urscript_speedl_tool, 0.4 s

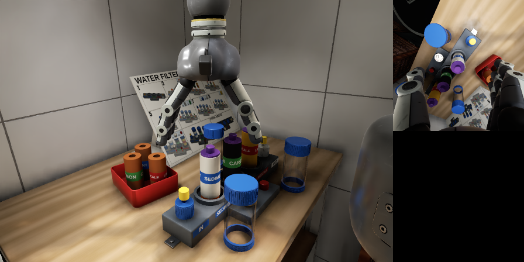R 21 170 463, 0 100 0, -99 0 15, 152, tips 0 -91 176, 30 90 178, 0 89 179, -30 90 178. Camera 1081, -1 34 94, 100 3 0

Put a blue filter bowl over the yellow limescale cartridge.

speedl(in_tool([-0.171, 0.007, -0.073, 0.00, 0.00, -0.11]), a=5)
rq_move(46)
set_thumb([0.000, 0.030, 0.000])
set_index([0.000, -0.044, -0.001])
set_middle([0.000, -0.041, 0.000])
set_ring([0.000, -0.045, -0.001])
